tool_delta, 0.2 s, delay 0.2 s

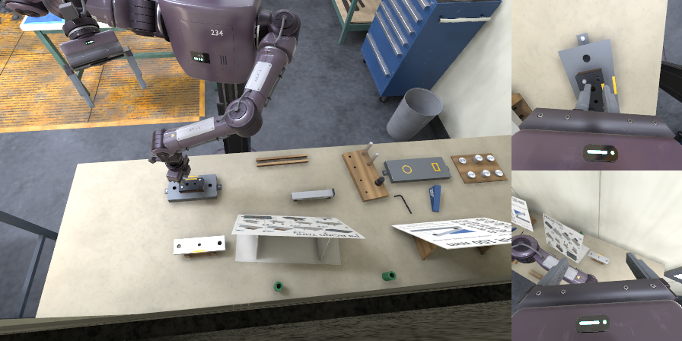R -314 445 442, 39 65 -65, -82 -6 -56, 110. L -289 983 487, 0 100 0, 21 0 98, 22. Base. Camera 1922, 1 88 48, 100 -2 0

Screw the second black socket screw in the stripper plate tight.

R500500500500500500500 L477498500500500429500 B500500500
